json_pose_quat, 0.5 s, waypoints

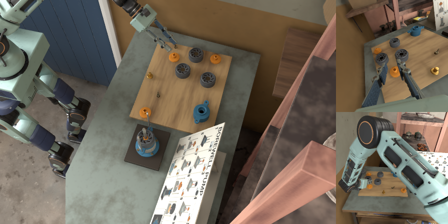R 557 337 899, 79 -23 -57, -29 -96 0, 34. Base. Camera 799 -537 2054, -13 43 -89, 97 25 -2
{"arm": {"position": [0.557, 0.337, 0.899], "rotation": [0.066, 0.877, -0.129, 0.457], "gripper": 0.034}, "base": [0.000, 0.000, 0.000]}

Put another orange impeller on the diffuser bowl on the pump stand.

{"arm": {"position": [0.572, 0.332, 0.843], "rotation": [0.079, 0.873, -0.154, 0.457]}}
